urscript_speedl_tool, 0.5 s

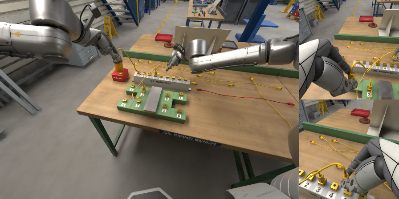R 116 391 655, -51 85 10, 20 0 98, 2, tips 16 37 135, 17 62 136, 7 49 68, -11 47 60. L -133 229 462, 50 86 12, 22 0 -97, 2, tips 16 -37 134, 19 -61 137, 7 -49 68, -11 -47 60. Base. Head -9 46. Camera 539, 0 72 69, 100 0 0

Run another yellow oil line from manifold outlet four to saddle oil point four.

speedl(in_tool([0.026, 0.001, 0.054, 0.06, -0.04, 0.04]), a=5) # right
rq_move(255) # right
set_thumb([0.000, 0.000, 0.000]) # right
set_index([0.000, 0.000, 0.000]) # right
set_middle([0.000, 0.000, 0.000]) # right
set_ring([0.000, 0.000, 0.000]) # right
speedl(in_tool([0.000, 0.000, 0.000, 0.00, 0.00, 0.00]), a=5) # left
rq_move(255) # left
set_thumb([0.000, 0.000, 0.000]) # left
set_index([0.000, 0.000, 0.000]) # left
set_middle([0.000, 0.000, 0.000]) # left
set_ring([0.000, 0.000, 0.000]) # left
set_base([0.000, 0.000, 0.000])
set_head([0.00, 0.00])
